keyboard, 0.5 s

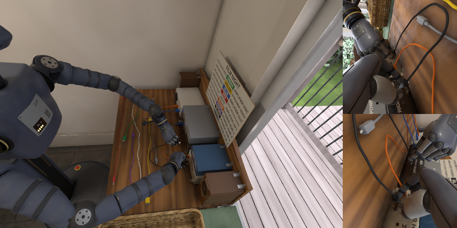R 133 831 402, 63 76 13, -14 -6 99, 2, tips 14 35 124, 16 57 126, 7 45 62, -10 43 56, -22 42 51. L 93 816 526, 64 77 6, -10 0 99, 2, tips 16 -35 125, 16 -58 126, 7 -45 63, -10 -43 56, -22 -42 50. Base. Camera 870, 7 74 67, 100 -9 0

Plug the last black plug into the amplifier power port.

R> d7 r3 w1 e2 x2 L> x2
